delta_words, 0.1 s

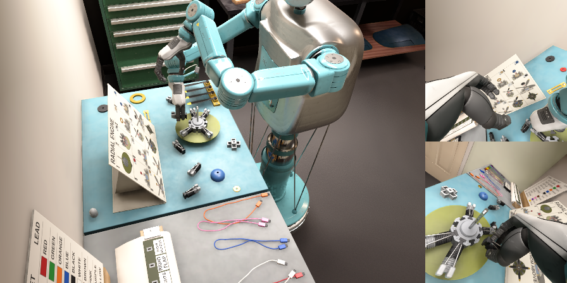R -113 873 987, 0 100 0, 5 0 -100, 18, tips 15 29 124, 21 62 125, 4 63 124. L -130 639 933, 0 100 0, 88 0 48, 52, tips 15 -13 125, 21 -80 125, 4 -80 125. Base. Camera 962, 1 72 69, 100 -2 0

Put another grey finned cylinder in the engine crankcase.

R right 14 down 6 near 14 ccw 4 close 15t502523491i499483494m500494498 L open 1t500500500i499500500m500500500 B500500500
